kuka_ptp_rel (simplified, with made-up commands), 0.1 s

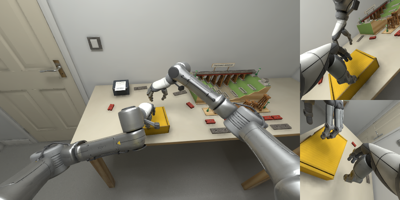R joints 56 30 -38 84 77 -74 -43, 723 -61 974, 15 1 -99, 3 100 1, 50, tips 13 17 134, 25 84 135, 7 84 136, -11 85 131. L joints 40 26 -60 125 6 -89 69, 561 -15 975, 19 -15 -97, -95 23 -22, 59, tips 13 -14 134, 25 -87 135, 6 -91 135, -11 -88 132. Torso joints 773. Base. Camera 142 -2 1479, 75 -2 -66, -2 -100 0

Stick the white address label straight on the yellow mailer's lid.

R: PTP_REL {A1 -1.61, A2 2.17, A3 1.05, A4 3.77, A5 3.03, A6 -2.45, A7 0.36}
R: GRIP(31.3)
R: SET_thumb({thumb_x 0.5, thumb_y 2.8, thumb_z 0.0})
R: SET_index({index_x 0.0, index_y -3.9, index_z 0.0})
R: SET_middle({middle_x 0.0, middle_y -3.3, middle_z 0.0})
R: SET_ring({ring_x 0.0, ring_y -3.4, ring_z 0.0})
L: PTP_REL {A1 -0.50, A2 1.53, A3 0.86, A4 -1.81, A5 -1.97, A6 2.65, A7 0.04}
L: GRIP(40.8)
L: SET_thumb({thumb_x 0.5, thumb_y -2.9, thumb_z 0.0})
L: SET_middle({middle_x 0.0, middle_y 4.0, middle_z 0.0})
L: SET_ring({ring_x 0.0, ring_y 1.0, ring_z 0.0})
